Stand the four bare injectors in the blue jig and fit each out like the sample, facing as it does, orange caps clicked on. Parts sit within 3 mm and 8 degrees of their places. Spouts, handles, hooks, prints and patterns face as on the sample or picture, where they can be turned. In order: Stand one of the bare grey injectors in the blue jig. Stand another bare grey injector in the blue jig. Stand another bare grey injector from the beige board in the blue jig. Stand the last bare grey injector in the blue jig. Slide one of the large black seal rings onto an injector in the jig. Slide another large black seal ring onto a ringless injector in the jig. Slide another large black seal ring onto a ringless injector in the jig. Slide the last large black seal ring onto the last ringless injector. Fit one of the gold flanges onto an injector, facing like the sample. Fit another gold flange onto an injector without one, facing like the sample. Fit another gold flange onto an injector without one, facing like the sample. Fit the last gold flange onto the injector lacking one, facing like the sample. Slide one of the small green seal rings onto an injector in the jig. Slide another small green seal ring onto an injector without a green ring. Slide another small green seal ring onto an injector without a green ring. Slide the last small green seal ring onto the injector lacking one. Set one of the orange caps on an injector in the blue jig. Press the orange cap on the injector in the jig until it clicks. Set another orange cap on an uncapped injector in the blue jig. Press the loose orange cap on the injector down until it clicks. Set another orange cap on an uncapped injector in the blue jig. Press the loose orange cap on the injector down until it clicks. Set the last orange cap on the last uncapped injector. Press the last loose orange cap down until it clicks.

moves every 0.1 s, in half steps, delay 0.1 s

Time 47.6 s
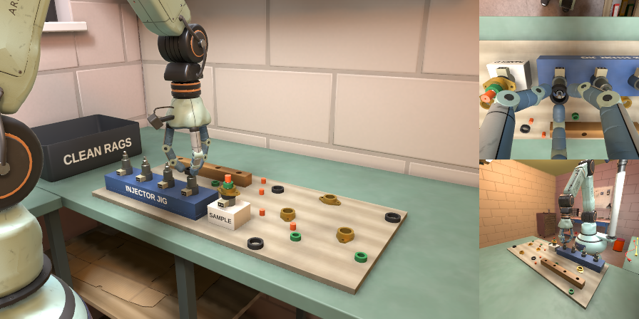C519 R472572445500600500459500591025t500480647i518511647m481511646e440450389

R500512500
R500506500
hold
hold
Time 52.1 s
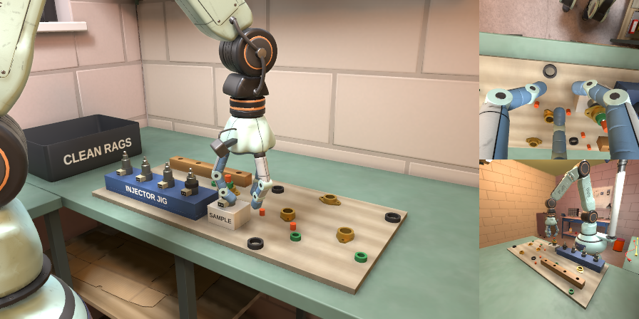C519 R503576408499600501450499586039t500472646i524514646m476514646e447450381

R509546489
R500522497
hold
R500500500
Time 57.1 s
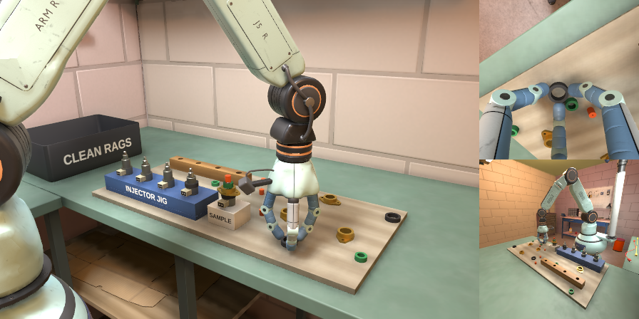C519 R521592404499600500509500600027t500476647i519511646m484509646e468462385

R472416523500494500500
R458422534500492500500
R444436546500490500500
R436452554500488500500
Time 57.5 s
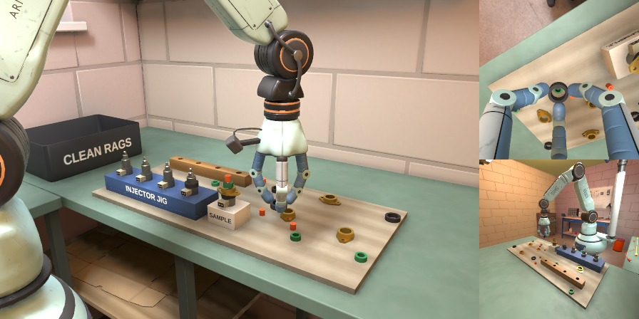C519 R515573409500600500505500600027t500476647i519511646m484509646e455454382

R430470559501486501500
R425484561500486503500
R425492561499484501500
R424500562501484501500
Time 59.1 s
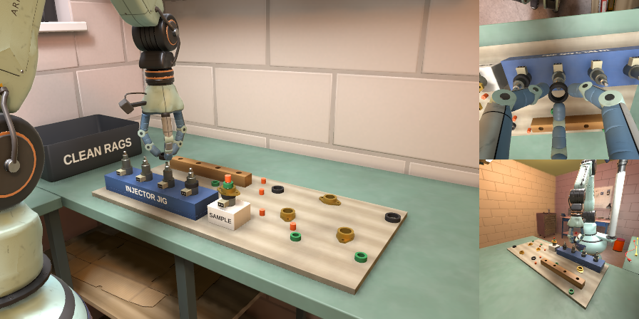C519 R457567457500600500467500594027t500476647i519511646m484509646e436450392

hold
hold
R500516500
R501530501
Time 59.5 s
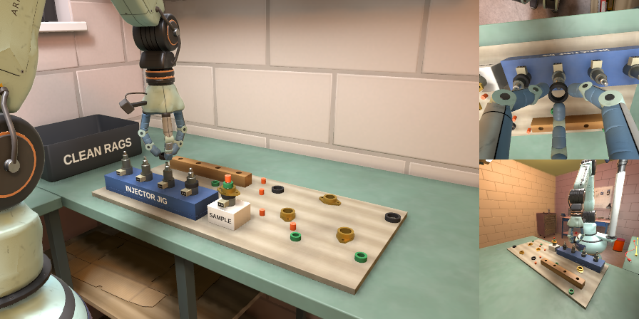C519 R458567457500600500467500594027t500476647i519511646m484509646e436450392

R501532501
R500528500
R500520500
R500512500
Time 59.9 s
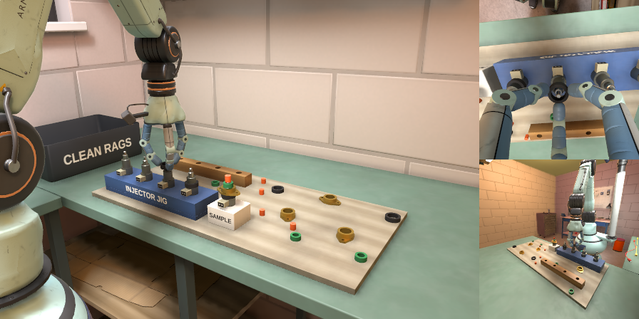C519 R458573457500600500467500594027t500476647i519511646m484509646e438452395

R500506500
hold
Ri500499500
hold
R500502500t500503499i498498500m502499500
R500510500t500507497i493495497m507496497
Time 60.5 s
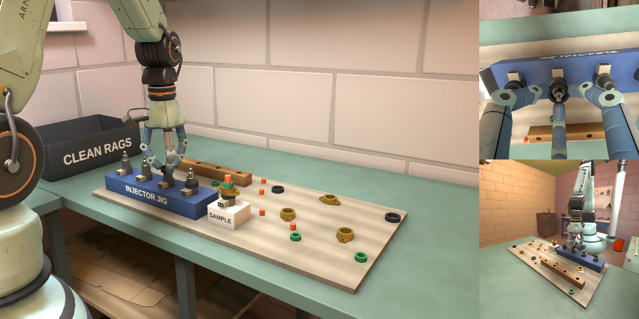C519 R458575457500600500467500594027t500476647i519511646m484509646e438452396

R500518500t500512495i486492493m513492493
R500526500t500516493i481489490m518489490
R500532500t500517492i480487488m519488488
R499532499t500519491i479486487m521488487
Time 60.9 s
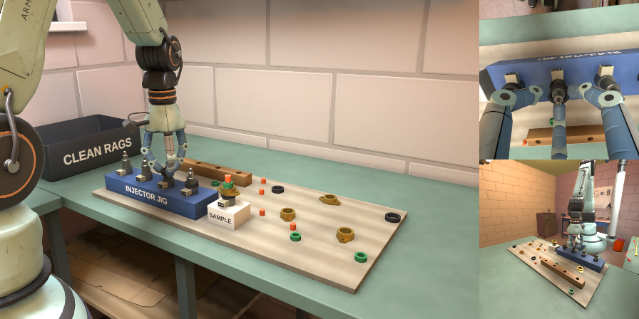C519 R458578457500600500467500594023t500477646i517511645m486508645e439453398

R499530499
R499522499i480485488
R500522500t500517492i479485487m521488486
R500522500
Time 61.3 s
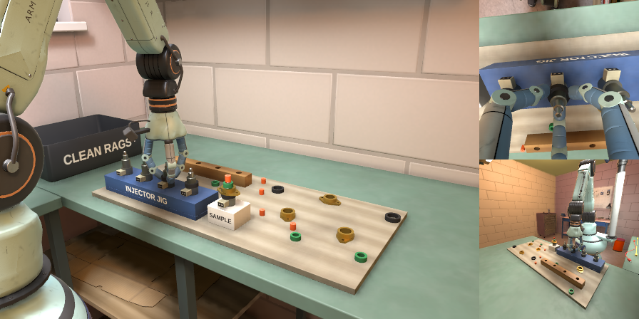C519 R458581457500600500467500594022t500478645i516512645m486508645e440454401

hold
R499510499
R499500499
R499500499
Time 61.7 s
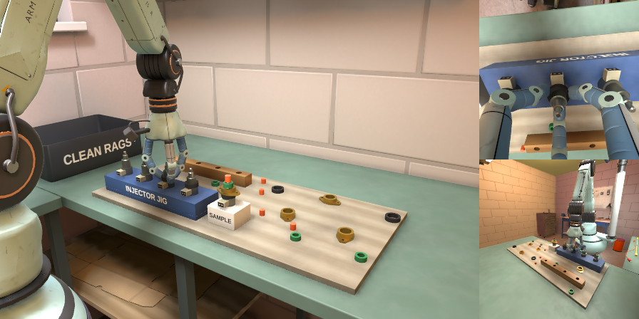C519 R458582457500600500467500594022t500478645i516512645m487508644e440454400

hold
hold
Rt500512496i486490493m514492493
Rt500503499i497498499m504498499
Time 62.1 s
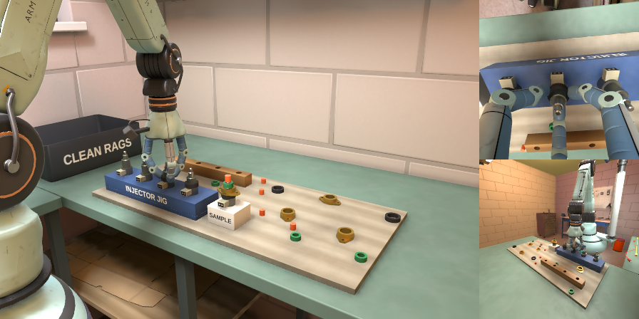C519 R458581457500600500467500594022t500478645i516512645m486508645e439454400

Rt500499500i501501500m499501500
R500504500t500496500i503502500m498502500
Rm498501499
hold
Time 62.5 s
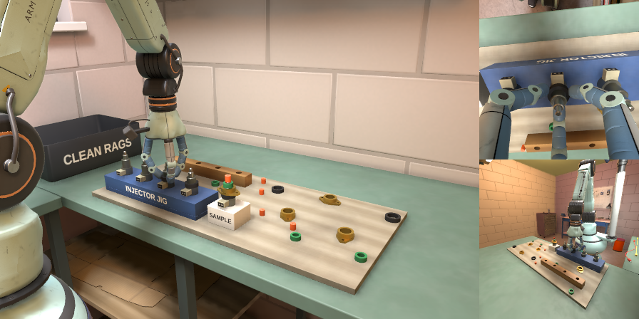C519 R458581457500600500467500594027t500476645i518513645m484509646e439454400

Rt500501500
Ri502500500m495503500
R500492500t500500501i503500500m494503501
R500470500t500498501i504500501
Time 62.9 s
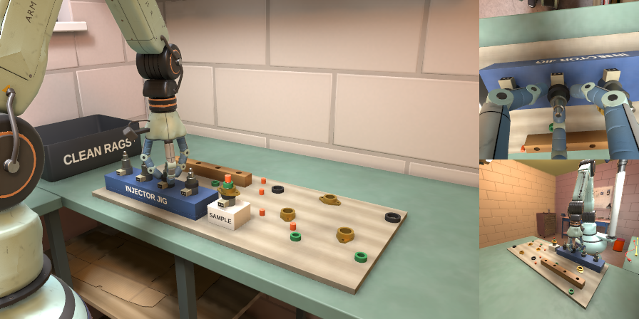C519 R458581457500600500467500594030t500475645i519514645m482510645e440454400

R506446500m496502501
R520430504t500498500
R542434507500498500500
R567462511500496500500i501500500
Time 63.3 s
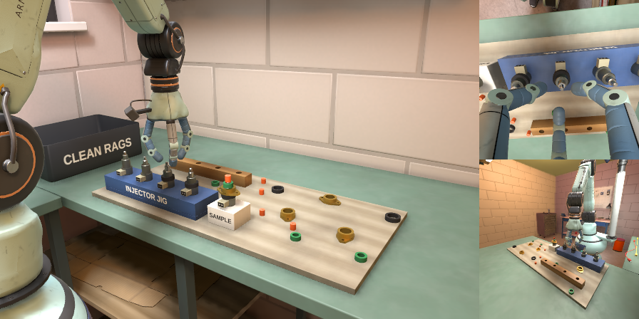C519 R461569457500600500467500594038t500473646i523514646m476513646e438451394

R587494515500496500500
R596518518500496500500
R597530520500496500500
R597534517499496499500
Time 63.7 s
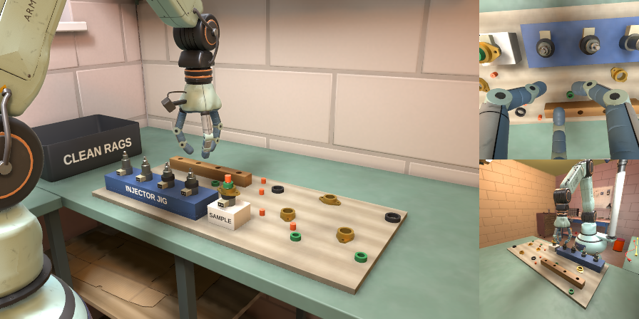C519 R480568461499600500464499593039t500472646i524514646m476514646e443454397

R597536517500496497500
R597538517501496499500
R597536517501496499500
R597536517500494497500
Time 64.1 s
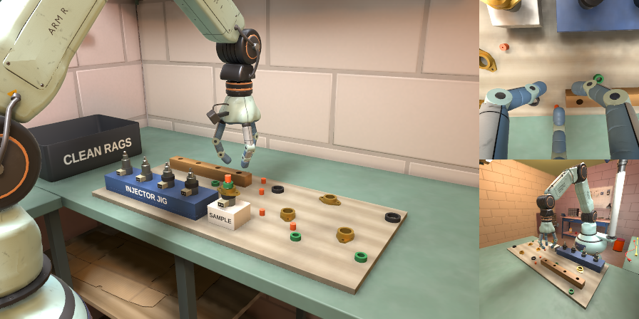C519 R501576464499600500461500592039t500472646i524514646m476514646e456464406

R591534516
R579530515501496499500
R556522511
R528510504
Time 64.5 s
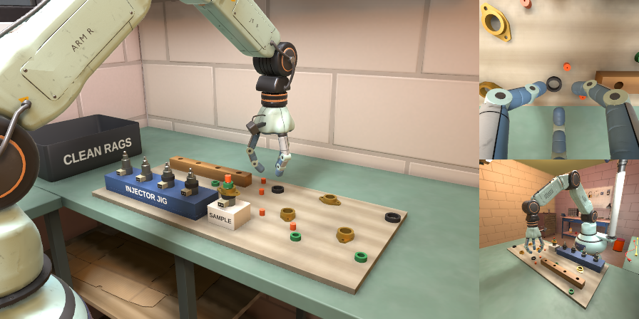C519 R520583468499600500458500591039t500472646i524514646m476514646e467475412

R507502502
hold
hold
R500518500
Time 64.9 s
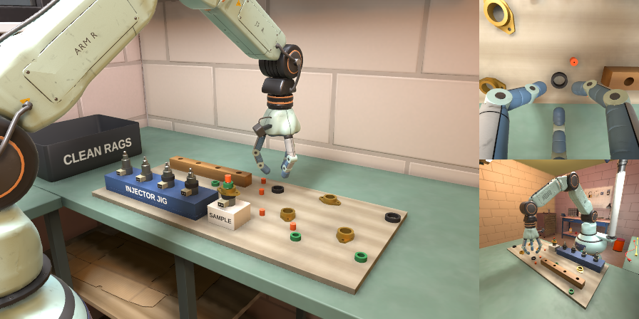C519 R522584468500600500458500591039t500472646i524514646m476514646e469478413

R499536499
R499542499
R499536499
R499530499
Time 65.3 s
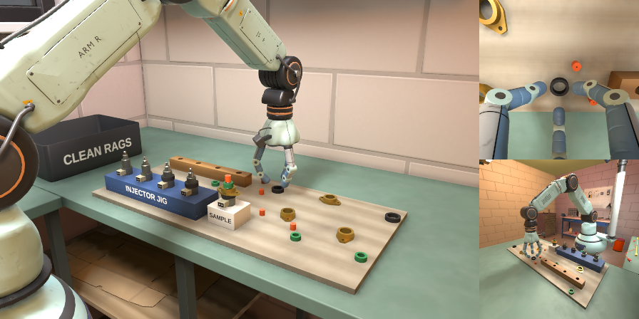C519 R522591468500600500458500591039t500472646i524514646m476514646e471480414

R500518500
hold
R500502500
hold
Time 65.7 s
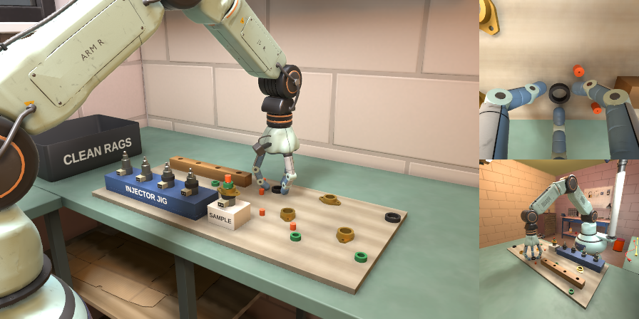C519 R522594468500600500458500591039t500472646i524514646m476514646e472482415

hold
Rt500504500i496498500m503498500
hold
Rt500504500i496498500
Rt500504500i496498500m503498500
Rt500504500i496498500m503498500
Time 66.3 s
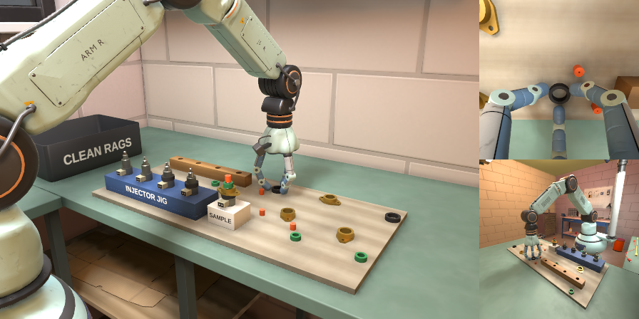C519 R522594468500600500458500591032t500476646i520512646m479512646e472482415

Rt500504500i496497500
Rt500499500i501500500m503498500
Rt500501500i499498499m501500500
R497496500
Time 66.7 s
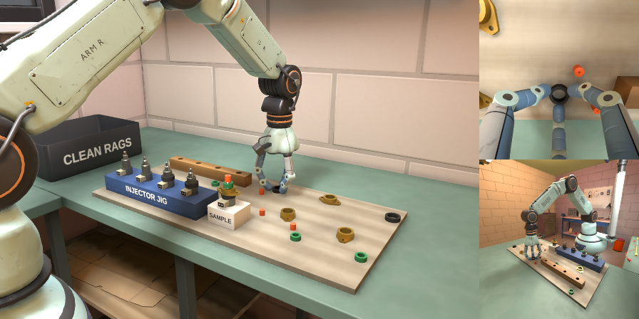C519 R522594468500600500458500591027t500479647i518511647m481511646e472482415

R489480500
R476464500
R452454501
R429452500
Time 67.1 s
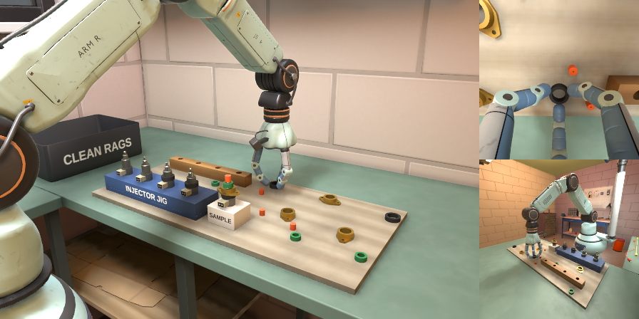C519 R519590468500600501458499591027t500479647i518511646m481511646e469479414

R415456499i498499500
R409462499499500501500
R408468500
R407472502
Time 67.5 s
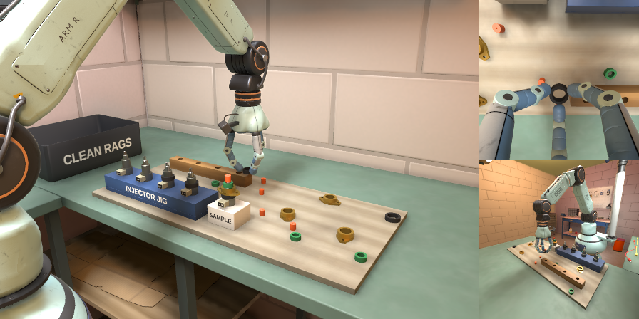C519 R501580468500600500458500591026t500479647i518511647m481511646e458468410

R408474500
R404474499
R407474499
R405474500
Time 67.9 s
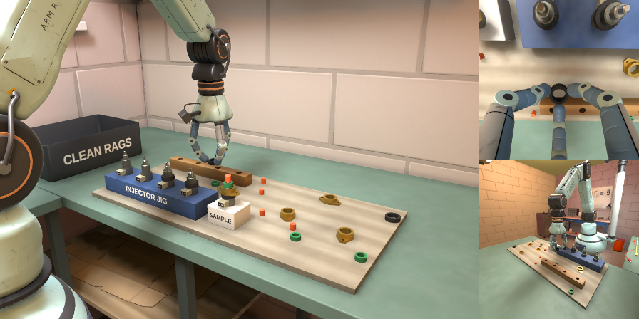C519 R481574468500600500458500591026t500479647i518511647m481511646e447460405

R408476500
R405478500
R408480500
R411482501
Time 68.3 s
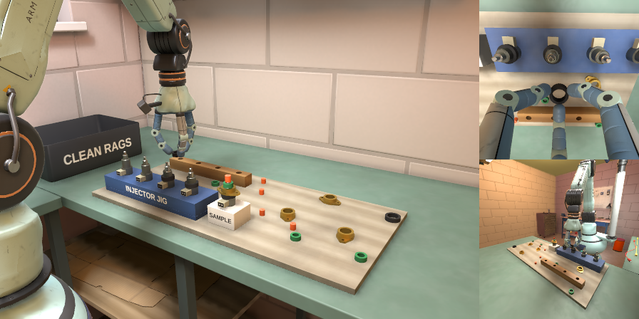C519 R460569467500600500458500591026t500479647i518511647m481511646e438454400

R426492500
R448500499
R473502500
R493502501500500500500
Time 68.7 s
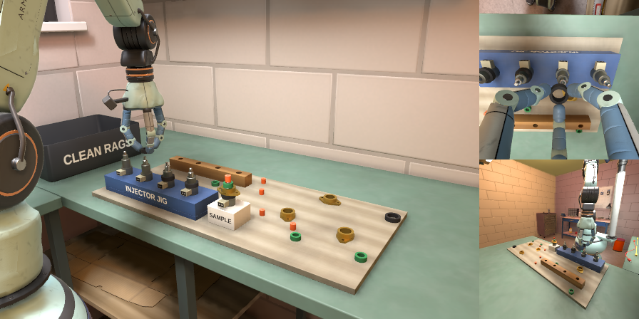C519 R443567467500600500458500591026t500479647i518511647m481511646e433452398

hold
hold
R500516500
R501530499
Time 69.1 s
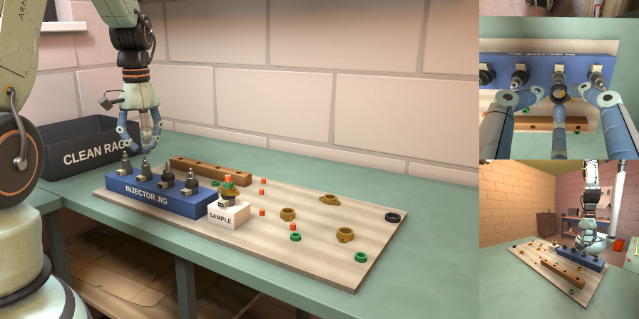C519 R442567467500600500458500591026t500479647i518511647m481511646e433452398

R501532499
R499528499
R499520499t500501499
R500512500
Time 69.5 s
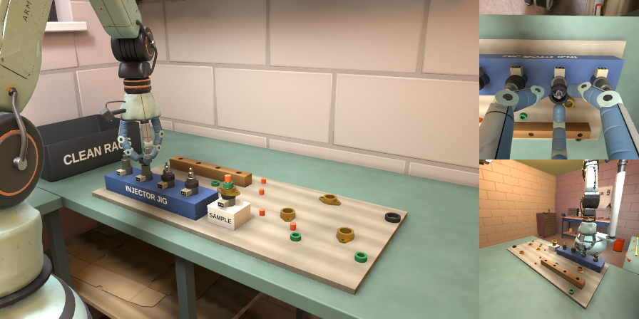C519 R442574467500600500458500591027t500479647i518511647m481511646e434454402

hold
hold
hold
R500512500t500505498i493495496m505497497
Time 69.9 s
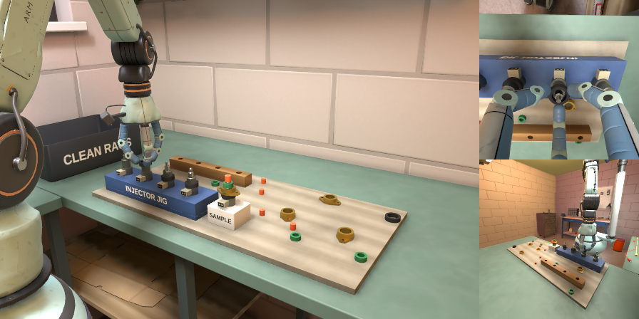C519 R442575467500600500458500591027t500478646i518511647m481511646e434454402

R500520500t500512495i485490491m513492493
R501526499t500518492i477486486m521488488
R501530499t500519491i477486486m521488488
R500532500
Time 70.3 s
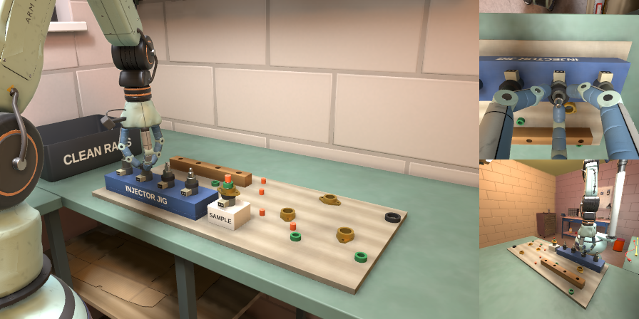C519 R442577467500600500458500591024t500479646i517510646m483510645e434455404

R500530500
R500528500
R500528500
hold
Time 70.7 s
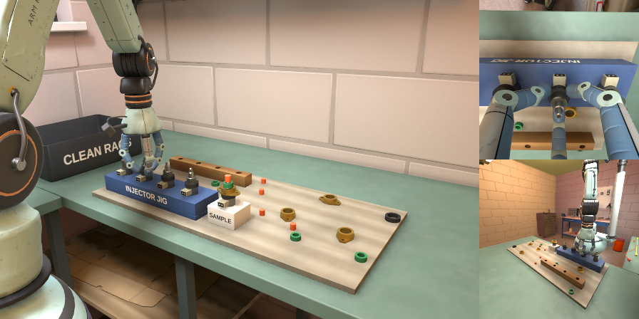C519 R442581467500600501458499591023t500480646i517509645m484509644e435456406

hold
R500514500
R500504500
R500504500
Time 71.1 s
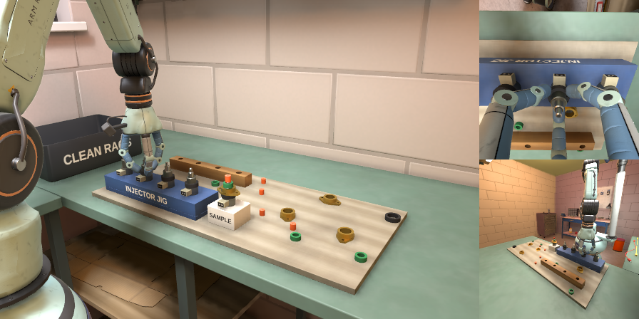C519 R442581467500600501458500591023t500479646i517509645m484509644e435456406

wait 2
Rt500514494i483491492m513493495
Rt500510496i488494495m507496498
R501504499t500506498i494497498m502499500
R501498499t500505498m501499501
hold
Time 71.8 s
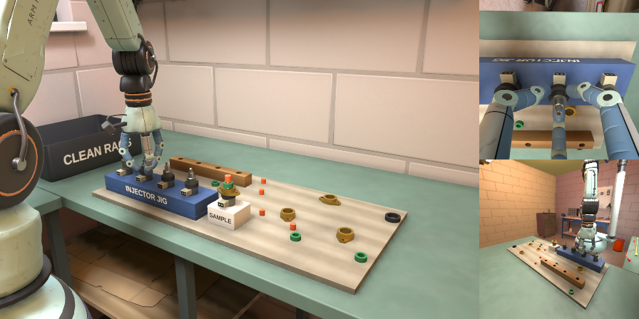C519 R442580467500600501458499591023t500479646i517510646m485509644e435456405

R500500500m503498499
Ri494495497
hold
Rt500504499i496496498m502499499
